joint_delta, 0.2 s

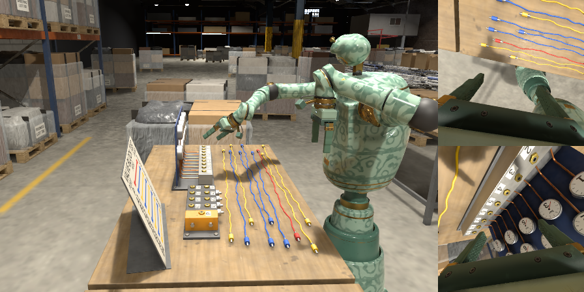R joints 94 25 -101 88 65 -93 -36, 655 -167 177, 72 -27 -64, 55 79 27, 110. L joints 160 84 -131 129 156 -130 93, 314 371 298, 0 0 -100, 0 -100 0, 110. Torso joints 358. Base. Camera 688 1447 610, -4 -96 -28, -100 4 1

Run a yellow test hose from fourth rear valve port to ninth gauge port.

R497523499453652393622500 L499500500500499500499500 B500500500
